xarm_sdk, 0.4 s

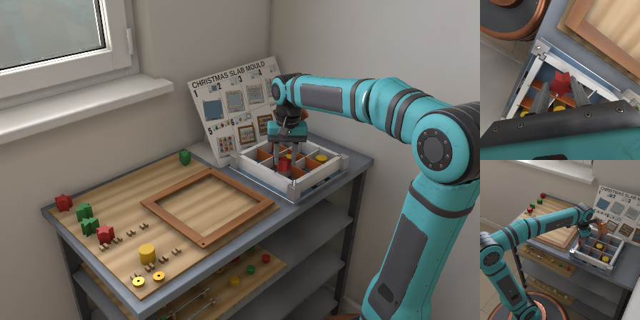R 399 -324 105, 0 1 -100, 93 37 0, 39. Camera 114 743 753, 32 -80 -51, -93 -38 1
arm.set_servo_cartesian([399.1, -324.0, 104.5, 179.8, -0.5, 111.4])
arm.set_gripper_position(299)

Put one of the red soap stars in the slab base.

arm.set_servo_cartesian([347.6, -403.3, 97.4, 180.5, 0.0, 102.8])
arm.set_gripper_position(223)
